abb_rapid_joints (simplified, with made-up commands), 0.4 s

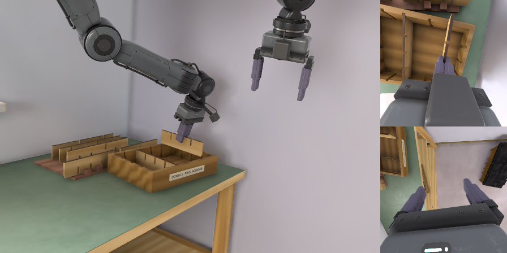R joints 80 22 -88 89 -74 -11 -60, 520 -38 336, 12 19 -97, 56 -82 -9, 94. L joints 28 14 -11 48 7 -81 101, 547 415 102, -9 32 -94, 96 27 0, 5. Torso joints 756. Base. Camera -81 -644 420, 52 83 -22, 86 -51 8
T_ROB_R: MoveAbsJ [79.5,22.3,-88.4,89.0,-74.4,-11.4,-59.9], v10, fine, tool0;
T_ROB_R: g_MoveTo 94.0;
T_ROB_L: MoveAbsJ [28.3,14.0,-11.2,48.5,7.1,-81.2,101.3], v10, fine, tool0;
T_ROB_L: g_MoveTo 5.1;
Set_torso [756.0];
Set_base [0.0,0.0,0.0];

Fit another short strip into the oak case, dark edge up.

T_ROB_R: MoveAbsJ [79.5,22.4,-88.4,89.1,-74.5,-11.4,-59.8], v10, fine, tool0;
T_ROB_L: MoveAbsJ [30.4,12.8,-11.6,41.1,7.2,-76.0,101.7], v80, fine, tool0;
T_ROB_L: g_MoveTo 0.1;
Set_base [0.0,0.1,0.0];
